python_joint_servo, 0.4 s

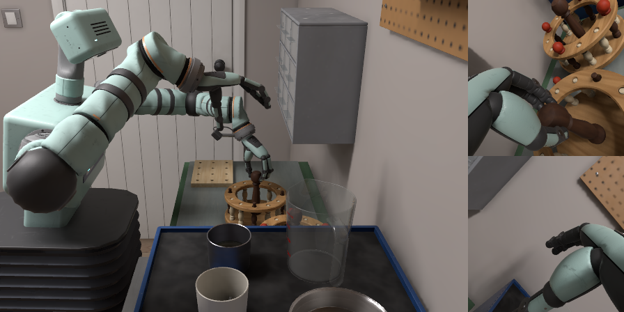R joints 91 92 -34 124 103 -87 77, 496 -236 444, 42 8 -90, 88 17 43, 81, tips 13 -10 103, 18 89 104, 3 90 105. L joints 74 53 -51 110 85 -85 60, 544 89 156, -1 1 -100, -83 56 1, 24, tips 13 -19 104, 20 -56 105, 5 -55 105. Torso joints 181. Base. Camera 485 -1071 710, -1 92 -39, 100 1 0
right.servo_j([1.586, 1.613, -0.585, 2.163, 1.799, -1.517, 1.335])
right.gripper.move(0.081)
right.move_thumb(0.013, -0.010, 0.103)
right.move_index(0.018, 0.089, 0.104)
right.move_middle(0.003, 0.090, 0.105)
left.servo_j([1.293, 0.929, -0.894, 1.917, 1.489, -1.475, 1.053])
left.gripper.move(0.024)
left.move_thumb(0.013, -0.019, 0.104)
left.move_index(0.020, -0.056, 0.105)
left.move_middle(0.005, -0.055, 0.105)
torso.move(0.181)
base.move(0.000, 0.000, 0.000)

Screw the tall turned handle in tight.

right.servo_j([1.589, 1.611, -0.585, 2.162, 1.800, -1.521, 1.336])
left.servo_j([1.273, 0.857, -0.784, 1.610, 2.075, -1.496, -0.098])
left.gripper.move(0.011)
left.move_thumb(0.013, -0.017, 0.104)
left.move_index(0.019, -0.056, 0.105)
left.move_middle(0.005, -0.056, 0.105)
